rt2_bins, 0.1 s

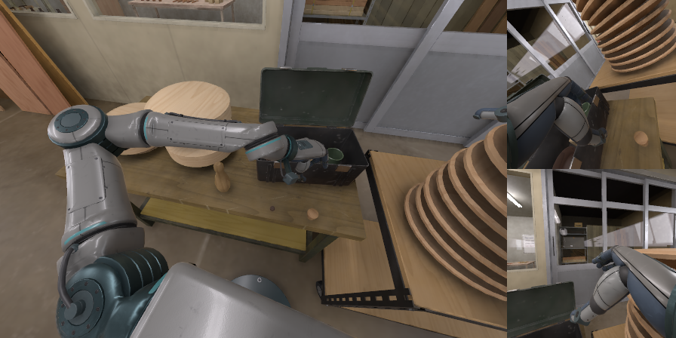R 487 -251 529, 69 52 -51, 72 -40 56, 93, tips 15 -10 122, 21 103 119, 4 105 123, -13 105 119, -28 101 98. L 459 -40 254, 14 -30 -94, -68 67 -31, 35, tips 15 -10 122, 15 -85 123, 7 -36 87, -8 -31 78, -19 -32 71. Camera 121 25 643, 58 21 -79, 34 -94 0

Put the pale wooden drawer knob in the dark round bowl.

0 128 128 128 128 128 128 0 128 128 128 128 128 128 128 128 128 128 128 128 128 128 128 126 118 112 136 126 121 158 128 128 128 128 128 128 128 128 128 128 128 128 128 128 128
